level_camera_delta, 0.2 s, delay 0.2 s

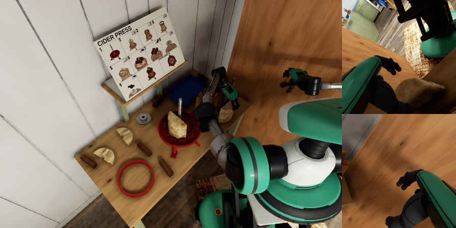R 575 767 765, 11 94 33, 7 -34 94, 70, tips 15 4 124, 23 90 125, 7 89 125, -10 41 66, -22 39 60. L 339 995 823, 16 98 13, -63 0 78, 76, tips 15 -2 125, 24 -93 126, 6 -93 125, -10 -40 66, -21 -39 60. Base. Camera 1168, -1 80 60, 100 1 0

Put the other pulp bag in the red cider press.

R500500500500500500501t500500500i500500500m500500500r500500500l500500500 L499537501500501500501t500500500m501500500r500500500l500500500 B500500500
